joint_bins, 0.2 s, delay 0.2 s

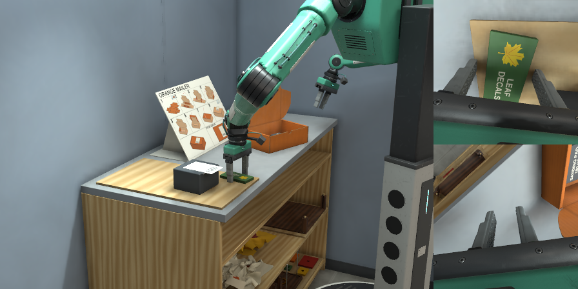R joints 29 50 -52 97 66 -62 34, 542 -272 131, 15 34 -93, -1 94 35, 30. L joints -14 58 -30 106 42 -64 48, 314 417 21, -1 0 -100, -25 97 0, 82. Torso joints 929. Base. Camera -1119 1672 730, 74 -60 -30, -63 -78 0

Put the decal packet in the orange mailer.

128 128 128 128 128 128 128 70 128 128 128 128 128 128 128 124 128 128 128 128
